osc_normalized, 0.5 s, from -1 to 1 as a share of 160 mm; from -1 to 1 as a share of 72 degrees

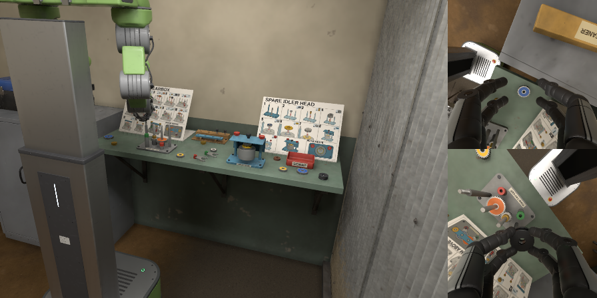R 413 -15 166, 1 1 -100, -78 63 0, 20, tips 19 -18 145, 18 18 145, -18 16 145, -18 -17 145. L 409 318 170, 0 -1 -100, 90 43 0, 50, tips 18 33 146, 18 -33 146, -18 -32 146, -18 33 146. Base. Camera -944 -836 626, 89 25 -37, 29 -96 4

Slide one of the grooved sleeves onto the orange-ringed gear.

[0.212, -0.393, 0.014, 0.003, 0.005, 0.211, 0.92, 0.000, -0.006, 0.006, 0.000, 0.006, 0.003, 0.003, 0.012, 0.008, 0.006, -0.013, 0.007, 0.000, -0.002, 0.001, 0.000, 0.000, 0.000, 0.21, 0.000, 0.000, 0.000, 0.000, 0.000, 0.000, 0.000, 0.000, 0.000, 0.000, 0.000, 0.000, 0.000, 0.000, 0.000]
